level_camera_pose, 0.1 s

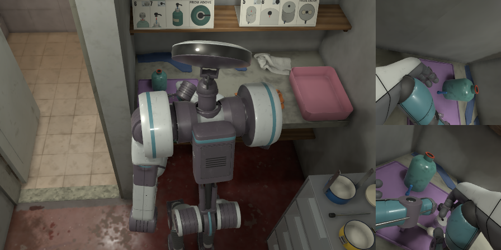R 19 1421 1256, -1 100 8, -4 -8 100, 13, tips 24 34 133, 26 82 135, 9 54 93. L -92 1374 1219, 46 18 87, 76 -58 -28, 108, tips 21 6 153, 30 -122 155, 6 -122 154. Base. Camera 1480, 3 80 60, 100 -4 0
R505855564499600508496492600013t500500500i500500500m500500500 L477844555546518587576442472108t500500500i500500500m500500500 B500500500

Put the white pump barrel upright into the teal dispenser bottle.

R505858564500600508498492600013m500500501
